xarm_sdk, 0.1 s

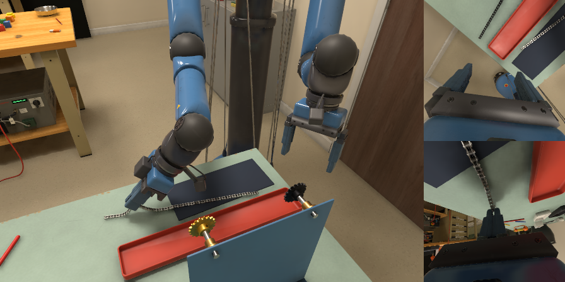R 668 -201 882, 25 -60 -76, 94 33 5, 4. L 536 172 958, 16 -4 -99, -45 -89 -4, 94. Camera 1048 48 1383, -77 -14 -62, -17 98 -1
right.set_servo_cartesian([667.5, -200.8, 882.4, 176.1, 40.6, 106.5])
right.set_gripper_position(33)
left.set_servo_cartesian([536.0, 172.4, 958.1, -177.9, -9.4, -27.0])
left.set_gripper_position(850)

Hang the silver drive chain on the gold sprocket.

right.set_servo_cartesian([663.2, -191.6, 908.6, 170.9, 39.0, 101.9])
right.set_gripper_position(0)
left.set_servo_cartesian([535.9, 172.4, 958.0, -177.9, -9.4, -27.0])
